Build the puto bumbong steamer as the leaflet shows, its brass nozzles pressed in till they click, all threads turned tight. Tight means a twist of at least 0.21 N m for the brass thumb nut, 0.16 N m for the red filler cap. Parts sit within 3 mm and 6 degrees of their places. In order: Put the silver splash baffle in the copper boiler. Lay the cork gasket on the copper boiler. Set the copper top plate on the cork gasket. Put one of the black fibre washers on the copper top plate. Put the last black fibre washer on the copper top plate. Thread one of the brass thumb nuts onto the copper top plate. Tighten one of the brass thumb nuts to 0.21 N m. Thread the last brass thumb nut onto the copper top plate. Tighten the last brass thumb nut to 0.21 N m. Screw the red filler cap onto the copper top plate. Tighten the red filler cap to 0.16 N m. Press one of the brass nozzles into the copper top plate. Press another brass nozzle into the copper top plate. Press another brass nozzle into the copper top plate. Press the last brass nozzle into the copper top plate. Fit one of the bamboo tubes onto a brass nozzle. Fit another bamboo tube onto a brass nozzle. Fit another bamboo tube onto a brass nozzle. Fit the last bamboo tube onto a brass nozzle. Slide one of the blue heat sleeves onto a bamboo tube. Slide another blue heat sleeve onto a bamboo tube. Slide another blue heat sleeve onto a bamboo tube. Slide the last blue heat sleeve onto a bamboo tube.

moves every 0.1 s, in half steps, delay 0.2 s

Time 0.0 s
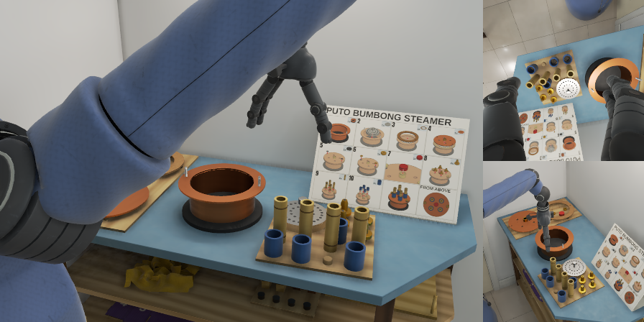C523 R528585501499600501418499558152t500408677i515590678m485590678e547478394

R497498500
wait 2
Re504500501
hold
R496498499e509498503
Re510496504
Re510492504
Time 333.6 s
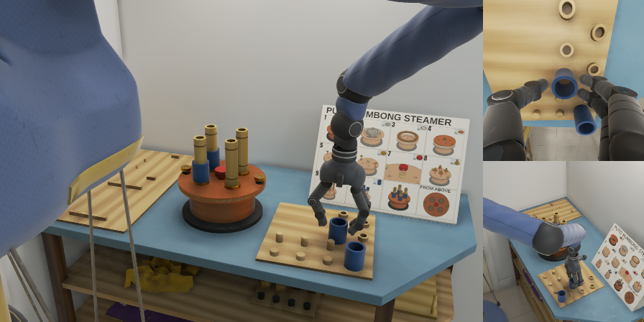C523 R564656516500600499594500466055t500461676i515538678m485538678e600504439

hold
hold
Rt500504500i500496500m500496500
Rt500505500i500495500m500495500
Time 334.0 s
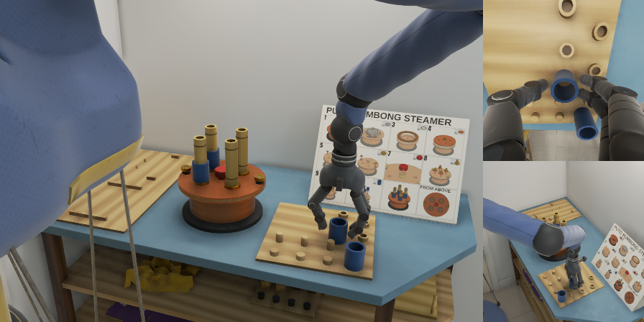C523 R564658516500600500594500466055t500461676i515538678m485538678e600505439

Ri500495500m500495500
Rt500505500i500495500m500495500
Rt500505500i500495500m500495500
Rt500505500i500495500m500495500
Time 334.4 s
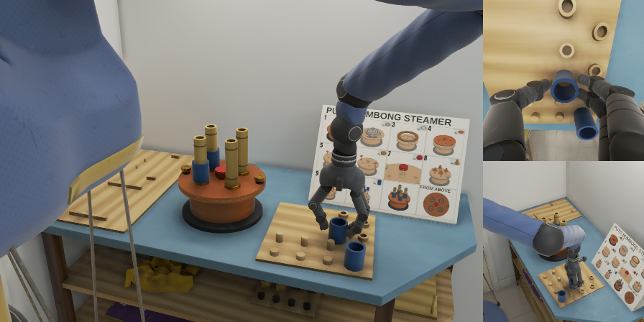C523 R564658516500600500594500466047t500465676i515534678m485534678e600505439

Rt500499500i500495500m500499500
Rt500503499i500498499m500497499
Rt500507498i500496499m500495499
Rt500509498
R496494499i500495499m500495499
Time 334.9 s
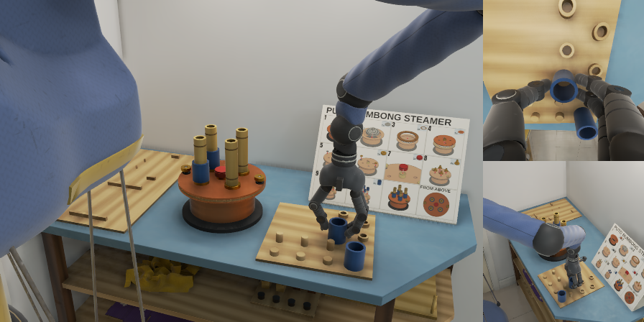C523 R564658516500600500594500466041t500467677i515529678m485530678e600505439

R496478499m500494498
R497460500t500508498i500494498m500493498
R494438503
R483422509500498500500
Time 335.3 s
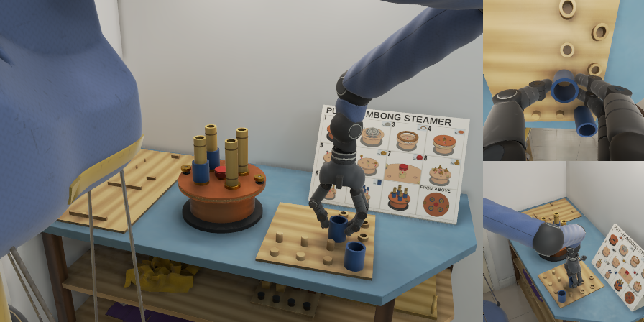C523 R564655516500600500594500466039t500469676i515530678m485530678e600504439

R459410522500492500500e498456517
R436404538500484500500t500510497i500493498m500492498e490454540
R420404549497480500500
R413412550497480500500
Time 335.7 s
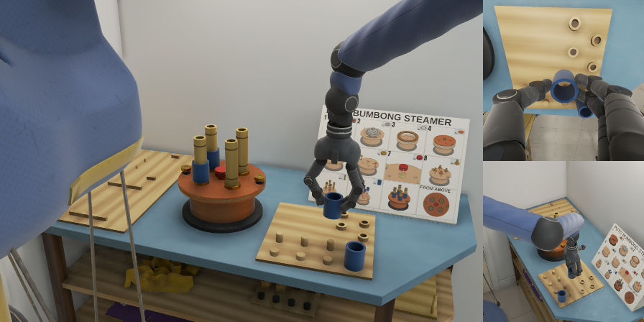C523 R558638520500600501595500470039t500469676i515529678m485530678e601496438

R408414556500480500500
R405418556499478501500e465454580
R405420556497478500500
R404424557499478499500
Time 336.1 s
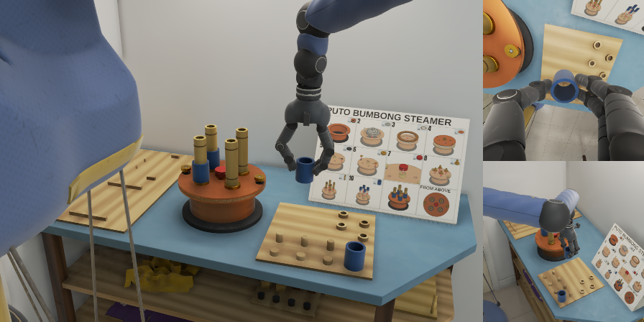C523 R540619532500600501599500485038t500469676i515529678m485530678e596487451

R402430556500476500500
R404432557500476500500
R411442553499480501500e449468570
R423458546499482501500e455474559
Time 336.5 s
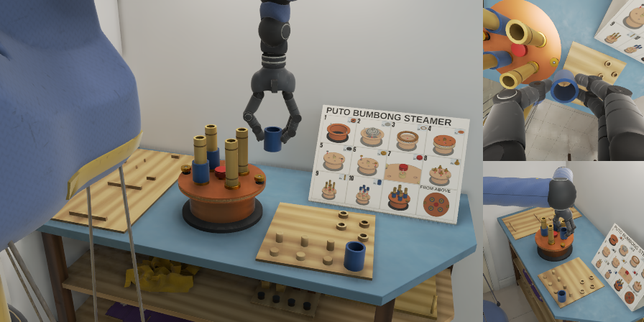C523 R519603545501600500600499503038t500469676i515529678m485530678e587477470

R443472534500486500500e463484545
R461486521500492500500
R478498509501496501500
R490500504501498501500
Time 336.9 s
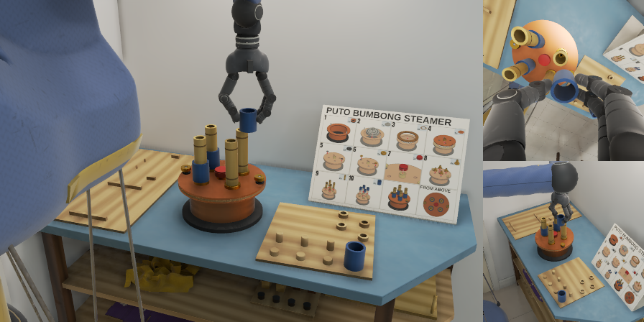C523 R504595554501600500599499515038t500469676i515529678m485530678e576470484

R496502499
hold
hold
hold
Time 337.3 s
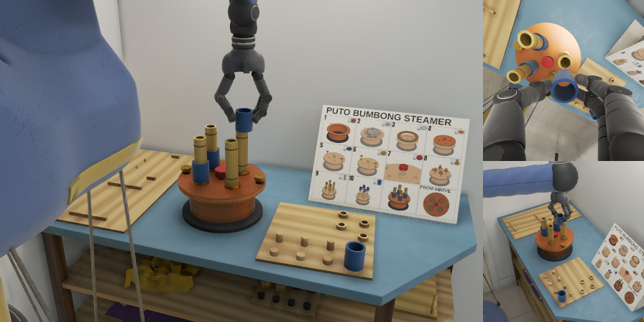C523 R503596555500600500599500517038t500469676i515529678m485530678e574471486

R493498516500500497500
R491502533
R490504537
R491506530499500499500
R493504519
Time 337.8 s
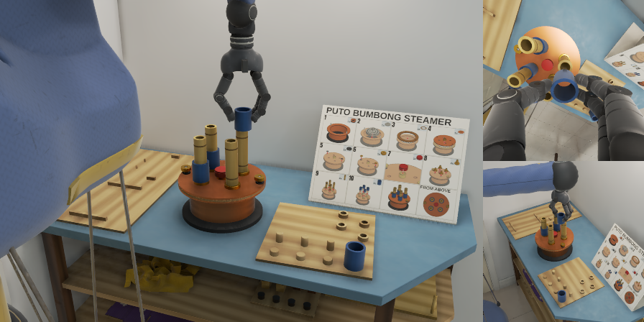C523 R502596557501600500599499517038t500469676i515529678m485530678e572471489

R496502510501500499500
R497502503
R496502499
R496502499
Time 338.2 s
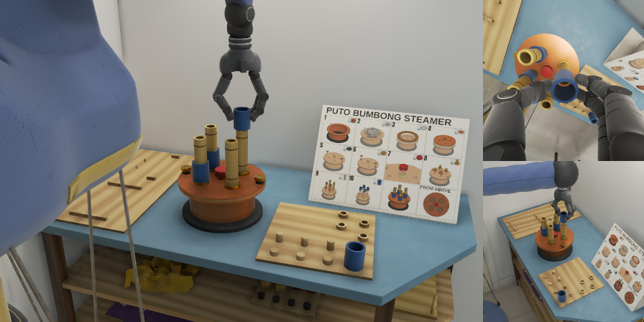C523 R501597564502600499599499517038t500469676i515529678m485530678e569472492

R497502500
R497504500
R496504499
R497502497
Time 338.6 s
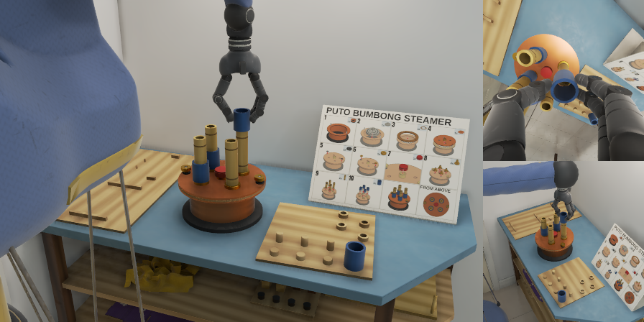C523 R501599564502600500599498517038t500469676i515529678m485530678e569473493

R499502499
hold
hold
hold
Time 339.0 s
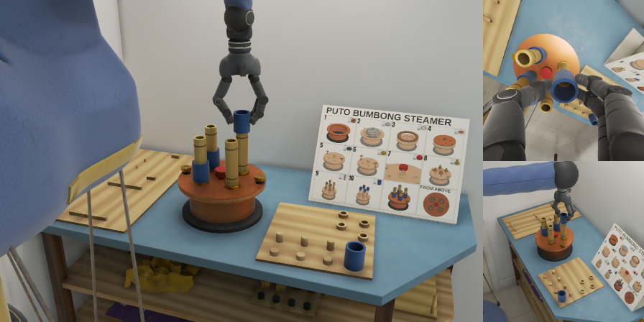C523 R501600564502600500599498517038t500469676i515529678m485530678e569474493

R496514499
R496534499
R497552497
R497562497
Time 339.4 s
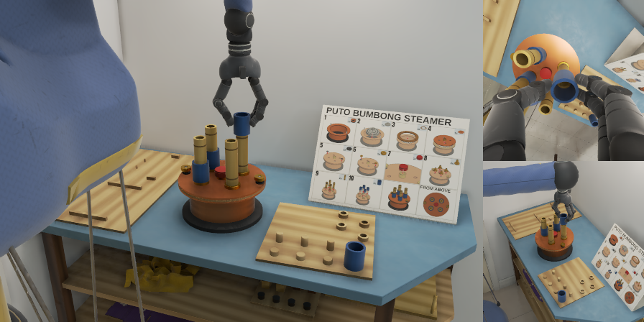C523 R501603564502600500599498517038t500469676i515529678m485530678e569475493

R497566497
R497566497e495540509
R496562499
R497556497
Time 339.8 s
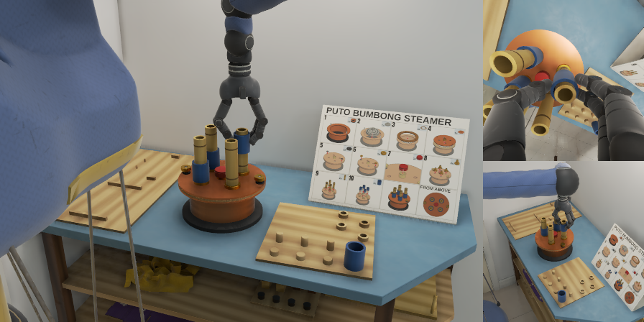C523 R501617564502600499599498517038t500469676i515529678m485530678e568483495

R499544499
R497532497
R496516499
hold
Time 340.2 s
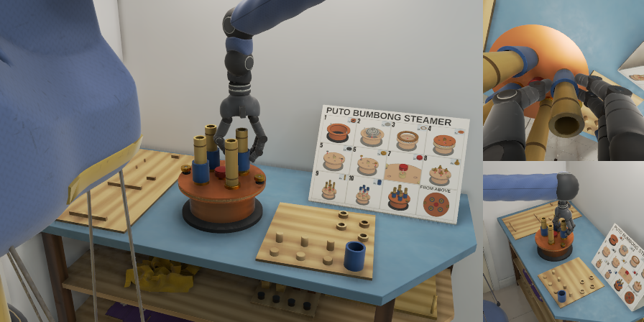C523 R501629564502600499599498517038t500469676i515529678m485530678e566491497

hold
Rt500507498i500495499m500494498
Rt500502500i500498500m500498500
Rt500499500i500501500m500501500
Rt500498500i500502500m500502500
Rt500497500i500503500m500503500
Rt500496500i500504500m500504500
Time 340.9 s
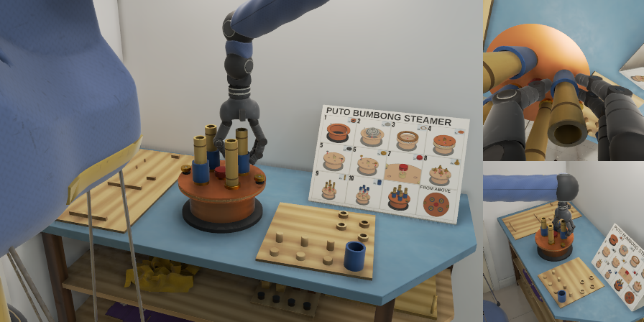C523 R501630564502600500599498517041t500468676i515530678m485531678e566492497

Rt500494500i500506500m500506500
hold
hold
hold
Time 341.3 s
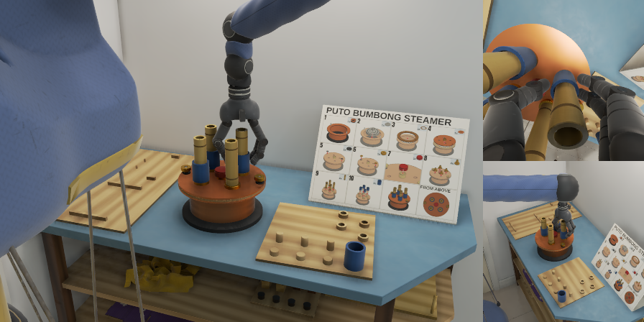C523 R501630564502600500599498517049t500464676i515534678m485535678e566493497

R499494499i500501500
R499478499
R497456500
R496432499
R497414497
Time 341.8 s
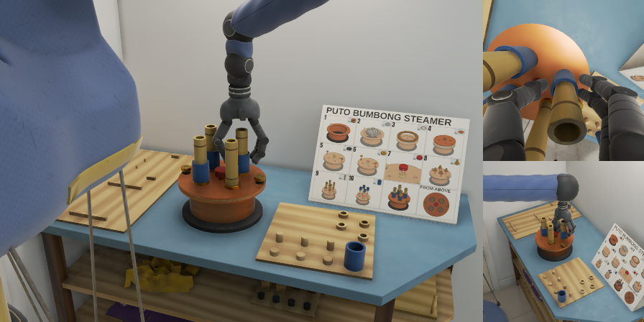C523 R501629564502600500599498517055t500461676i515538678m485538678e566491497

R499402499
R499402499
R500434497
R507474490497502500500
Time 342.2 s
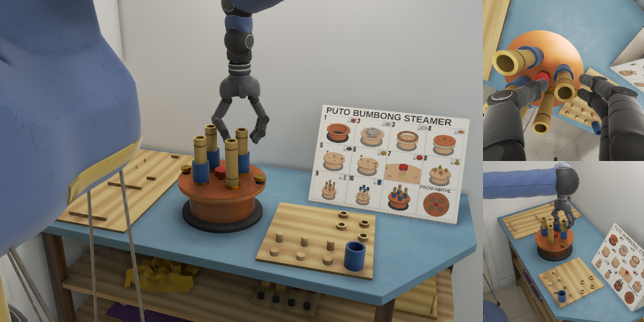C523 R501611563502600500599498517055t500461676i515538678m485538678e568481494

R526498470499508501500e523496473
R548508444500514500500e545502447
R567518421500518500500
R579530409500520500500
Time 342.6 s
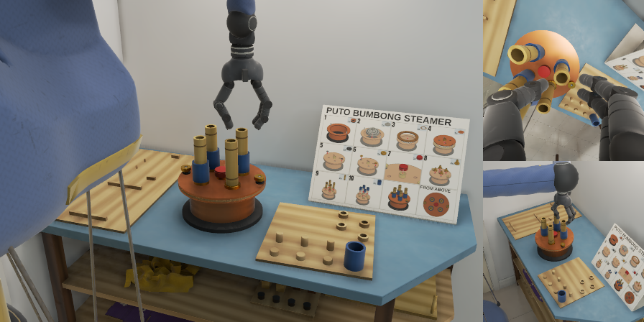C523 R503603562501600500599499516055t500461676i515538678m485538678e572475490

R581538406500522500500
R578544406500522500500
R577546411500520500500e557528400
R577546413500520500500e551526397
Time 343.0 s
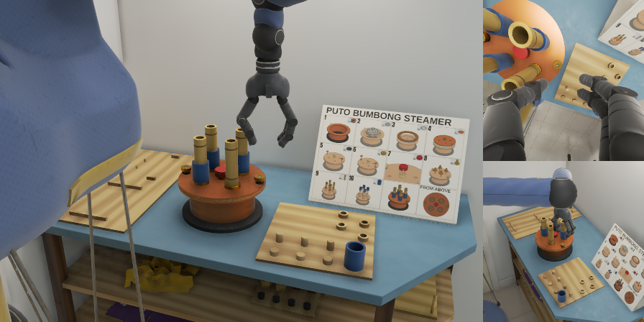C523 R519608544501600500600499501055t500461676i515538678m485538678e586480470

R576548412500520500500e544530399
R576550409500520500500e541534393
R579550409500520500500e537528392
R577556408500520500500
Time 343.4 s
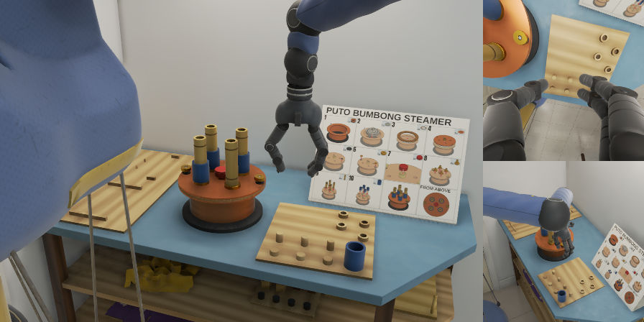C523 R538621522501600500599499483055t500461676i515538678m485538678e598486448

R574554413500520500500
R572556419500520500500
R562554429500516497500e512524420
R550550442501514499500e506516442
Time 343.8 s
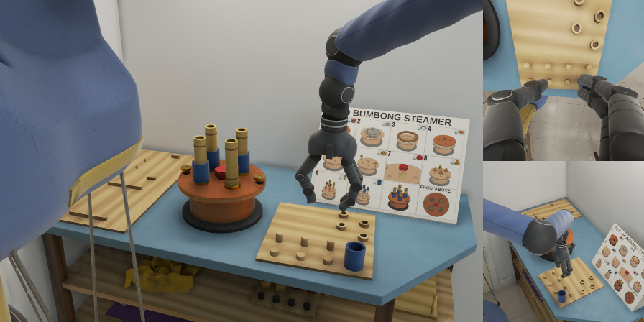C523 R554632504500600500595500470055t500461676i515538678m485538678e604492424

R533542460500510500500e502518463
R518532476e501518479
R505516489501502499500
R500502497
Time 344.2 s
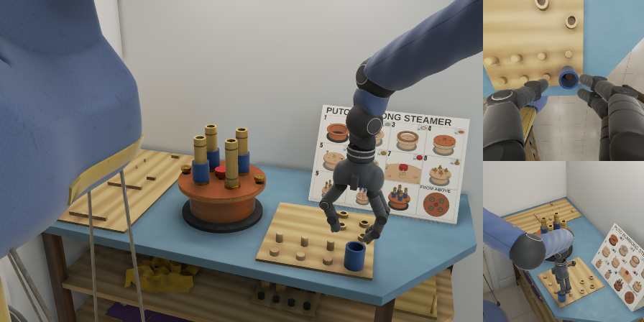C523 R567644490500600500591500459055t500461676i515538678m485538678e606496410

hold
hold
R499510499
R499526499
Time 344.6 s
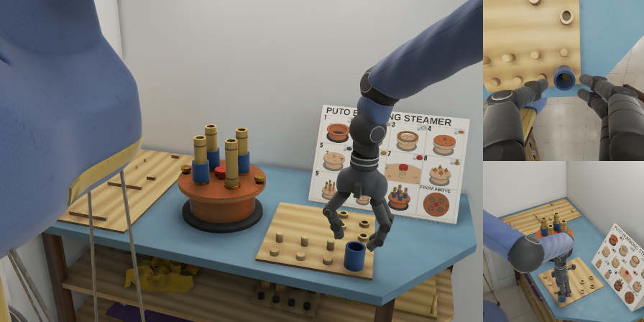C523 R569647488500600500590500457055t500461676i515538678m485538678e606498409

R497534500
R499536499
R499528499500500500500
R497518497
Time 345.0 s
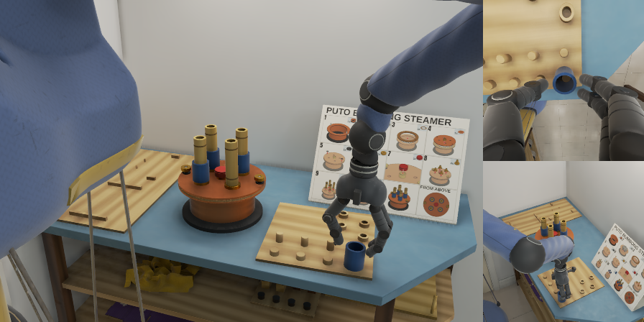C523 R569653488500600500590500457055t500461676i515538678m485538678e606500411

R497506500
R497500500
hold
hold
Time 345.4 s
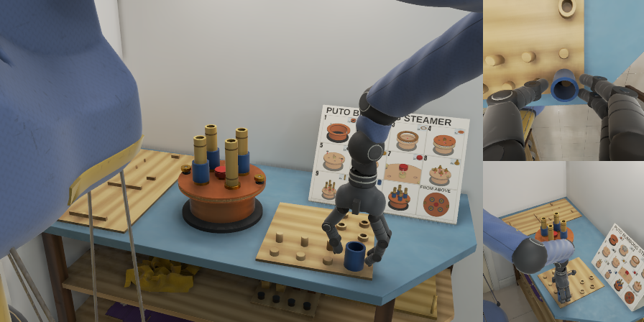C523 R569658488500600500591500457055t500461676i515538678m485538678e605503413

Rt500504500i500496500m500496500
Rm500495500
Rt500504500i500495500m500495500
Rt500504500i500495500m500495500
Rt500504500i500495500m500495500
Rt500504500i500496500m500495500
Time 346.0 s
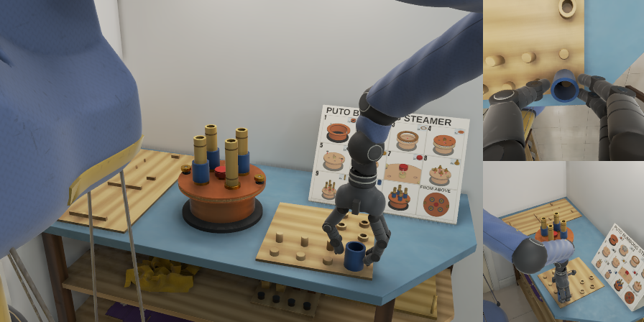C523 R569658488500600500590500457048t500464676i515534678m485534678e605503413

Rt500504500i500496500m500499500
Rt500501500i500499500m500499500
Rt500504499i500497499m500496499
Rt500508498i500494498m500493498
R499494499i500493498m500492498
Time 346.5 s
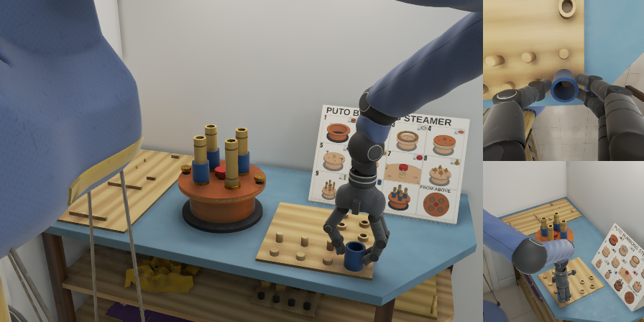C523 R569658488500600500590500457040t500468677i515530678m485531678e605503413

R499478499t500509497
R496462499t500505498i500496499m500495499
R494452500e503476491
R489446506500498500500t500506499
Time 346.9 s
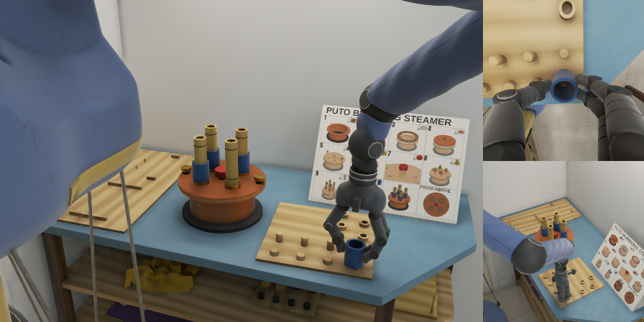C523 R569655488500600500590500457038t500469676i515529678m485530678e605502412

R465434522499490499500i500495499m500494499
R437424537499482499500t500508498
R419418550497478500500t500509498i500494499
R409418554499476501500i500493498m500492498e490468571
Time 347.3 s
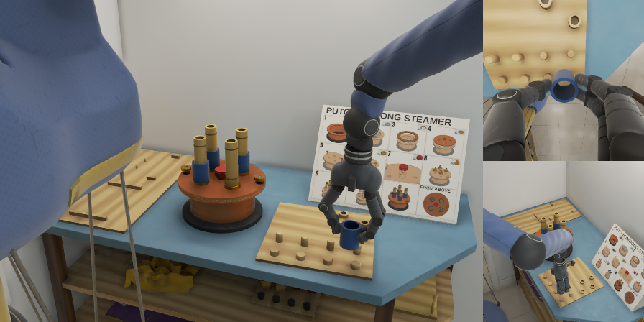C523 R566644490500600501592500460039t500468676i515529678m485530678e606497411

R405420556500476500500t500509498e486464584
R407424557499476499500e479466591
R404424557499474501500e474466594
R402426559499474501500e470462595
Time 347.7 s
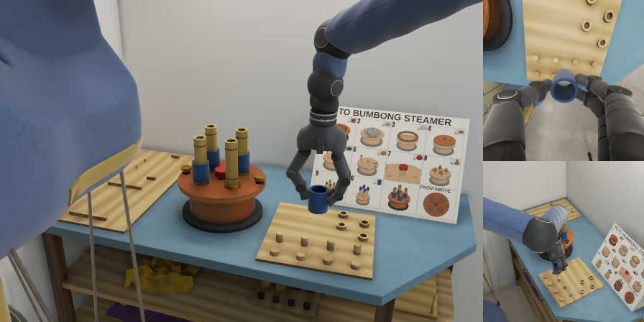C523 R545625503501600501598499479038t500469676i515529677m485530678e604489427

R402430559499474501500e464464596
R398430560500472500500t500508498i500494499m500493498e458464599
R401434557500474500500t500507498i500495499m500494498e454466592
R402434559499474501500m500495499e450462590
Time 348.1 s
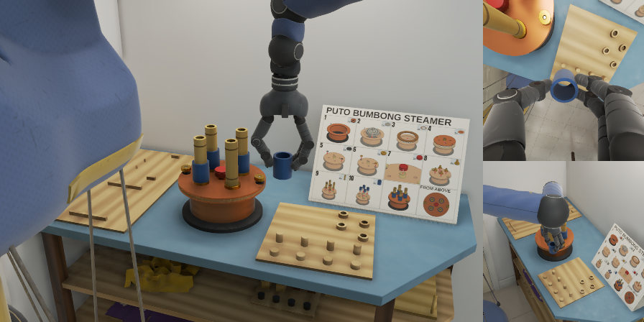C523 R524610517501600500600499500038t500469676i515529677m485530678e597480449

R411446553499476501500m500494499e450470582
R422456547500480500500e456474569
R440476534500484500500e464488552
R459488522500490500500t500506498i500495499
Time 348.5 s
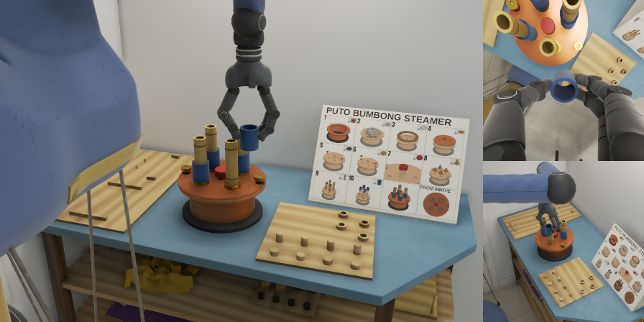C523 R504597529501600500598499518038t500469676i515529678m485530678e585472470

R478498509501494501500
R492502503
hold
R496498499
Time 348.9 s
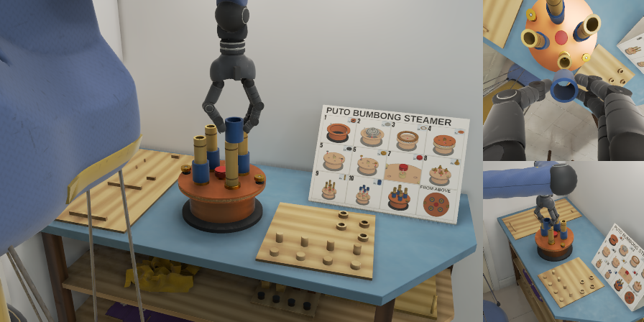C523 R496595534501600500597499526039t500468676i515529678m485530678e579470480

R494498500t500508498i500494499m500493498
Rt500509498
Rt500510498i500493499m500492498
hold
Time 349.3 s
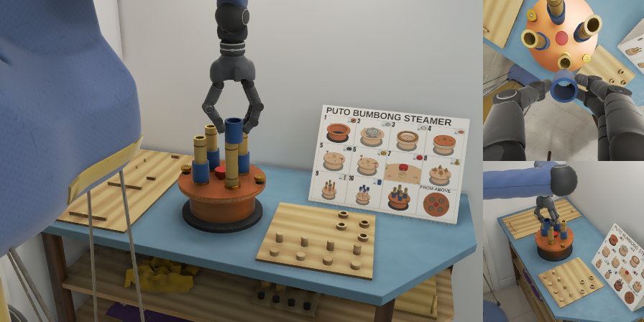C523 R496596534500600500597500526038t500469676i515529678m485530678e579470480

R496498507
R491500521i500493498
R488502530
R488506530
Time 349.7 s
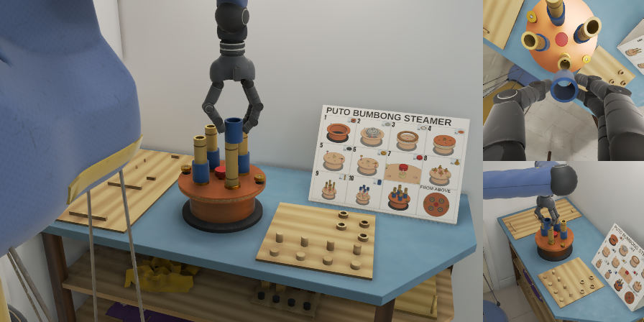C523 R496596535500600500597500526038t500469676i515529678m485530678e579470480

R492506523501500499500
R493504513t500508498i500495499m500494499
R497500506t500506498i500496499m500495499
R497500500
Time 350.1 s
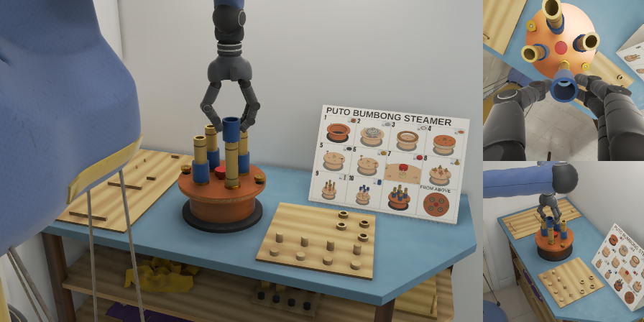C523 R495597541500600500597499526038t500469676i515529678m485529678e576472485

R497502500
R496504499
R496504499
R496504499
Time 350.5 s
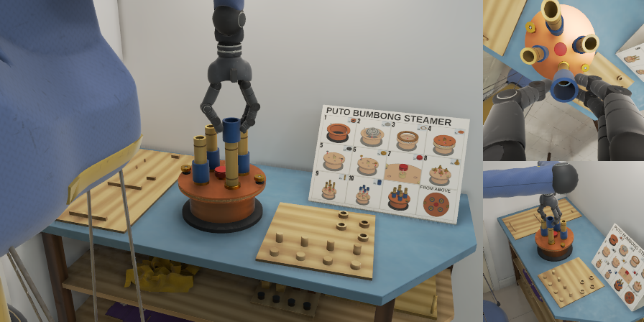C523 R495598542501600501597499526038t500469676i515529678m485530678e575472485

R497504497
R497504497
hold
R497498500
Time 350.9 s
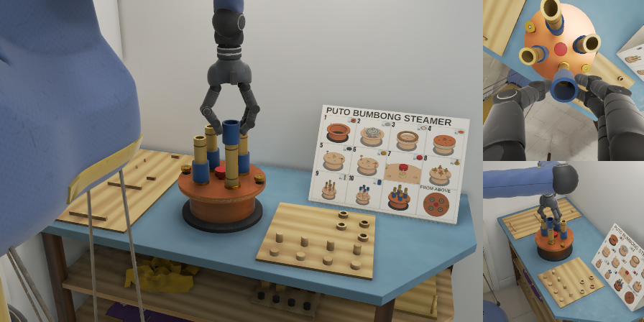C523 R494600542501600501597499526038t500469676i515529678m485530678e575473486

hold
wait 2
R497516497
R497536497
R497552500
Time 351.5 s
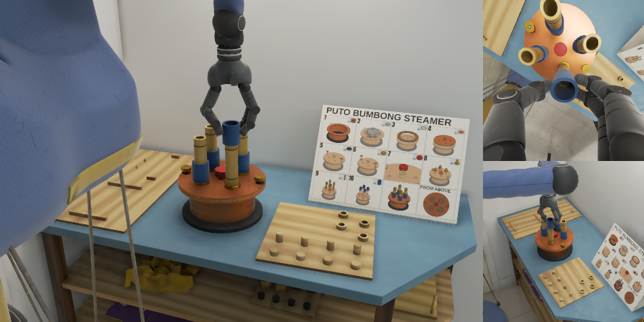C523 R494600542501600501597499526038t500469676i515529678m485530678e575474486

R497560500e499536507
R497564497
R496564496t500508498i500494498m500493498
R498562496t500509498i500493498
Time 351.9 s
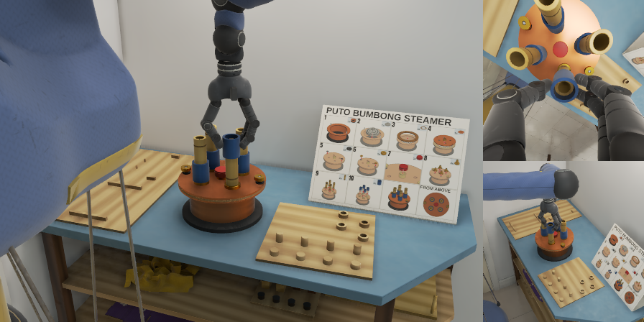C523 R495611542501600500597499526038t500469676i515529678m485530678e574480488

R497556497t500510498m500492498
R497546500
R499532499
R497514497t500508498i500494499m500494499
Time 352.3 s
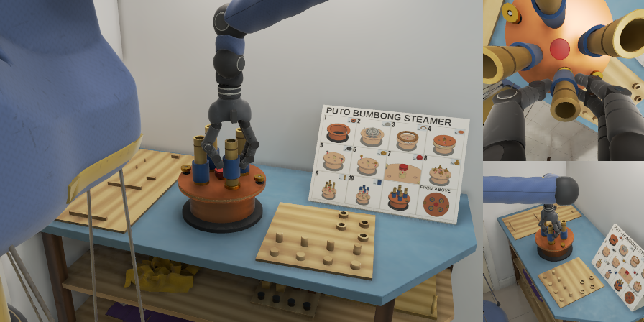C523 R494624542501600500597499526038t500469676i515529678m485530678e573490489

Rt500506498i500495499m500495499
Rt500507498m500494499
Rt500508498i500494499
Rt500506499i500495499m500495499
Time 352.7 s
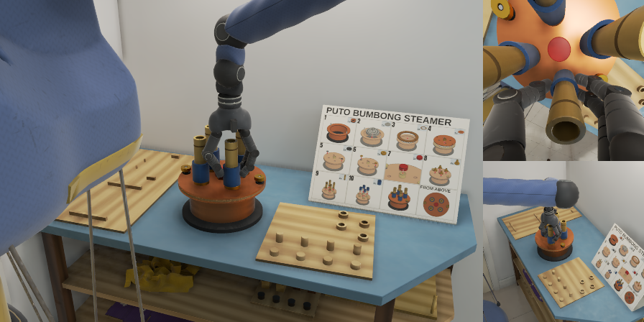C523 R495630542501600501597499526038t500469676i515529678m485530678e573493490

Rt500502500i500498500m500498500
Rt500499500i500501500m500501500
Rt500498500i500502500m500502500
Rt500497500i500504500m500504500
Rt500496500i500504500m500504500
R497498500t500496500i500505500m500505500
Rt500497500m500503500
hold
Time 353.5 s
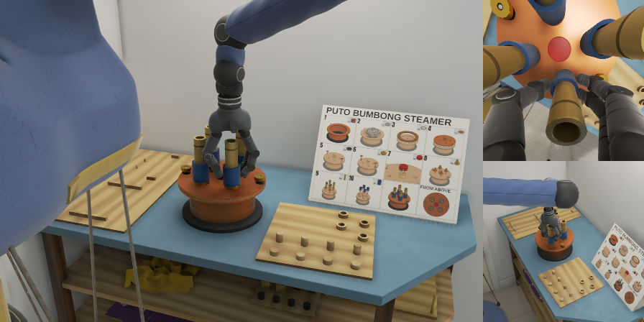C523 R494630541501600501597499526044t500466677i515532678m485533678e573494490

hold
R499494499
R499478499
R497458500
R496436499
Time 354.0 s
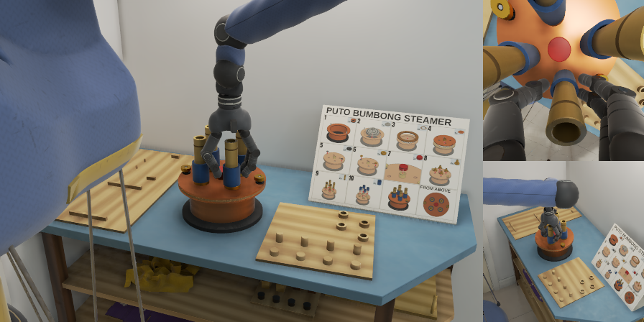C523 R494630542501600501597499526051t500462677i515536678m485536678e573493490

R496416499e505446491
R497398500e505434489
R497388500e507428484
R497388500e505432483
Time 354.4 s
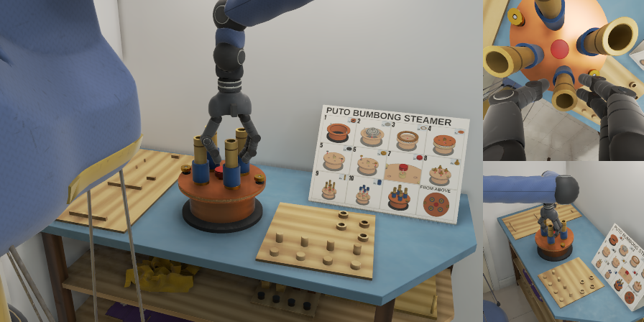C523 R494617542501600501597499525051t500462677i515536678m485536678e574485488

R497398500e502432483
R497416500e491416489
R497436500e488426492
R497462500e494462494
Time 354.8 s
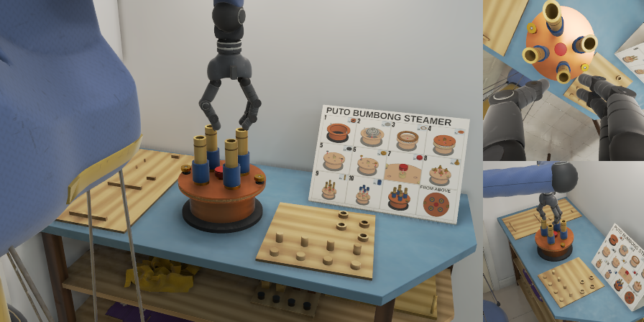C523 R494594541501600501597499526051t500462677i515536678m485536678e575468484

hold
hold
hold
hold
